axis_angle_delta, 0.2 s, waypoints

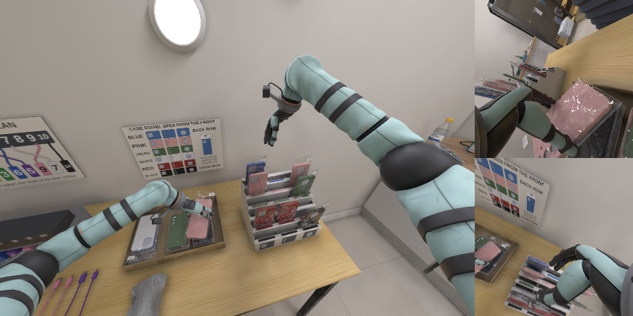R 569 -45 423, -41 17 -89, 91 12 -40, 46, tips 13 10 104, 20 69 106, 5 69 106. L 478 203 123, 30 -3 -95, -1 100 -3, 77, tips 13 7 104, 18 -82 106, 3 -84 105. Base. Head 6 32. Camera 110 11 674, 82 9 -57, 11 -99 0

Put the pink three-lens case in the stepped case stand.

right position: -1.1 4.2 -1.7; rotation: 0.12 0.65 -0.75 7.6; gripper: 4.6; thumb: 0.0 0.0 0.0; index: 0.0 0.0 0.0; middle: 0.0 0.1 0.0
left position: -0.9 -0.3 1.5; rotation: 0.06 -0.68 -0.73 8.6; gripper: 6.2; thumb: 0.1 -0.7 0.2; index: 0.0 0.2 0.0; middle: 0.0 0.0 0.0
base: 0.0 0.0 0.0
head: 0.0 0.1
